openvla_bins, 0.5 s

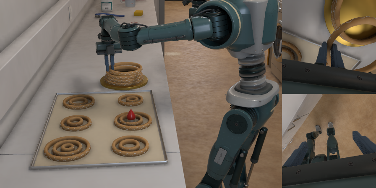R 273 -296 2001, 1 93 37, 57 -31 76, 110. L -141 -116 1885, 2 93 36, 97 -11 23, 11. Base. Camera 689, -1 -93 -37

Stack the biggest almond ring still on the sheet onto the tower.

128 128 128 128 128 128 255 123 126 182 128 94 115 19 128 128 128
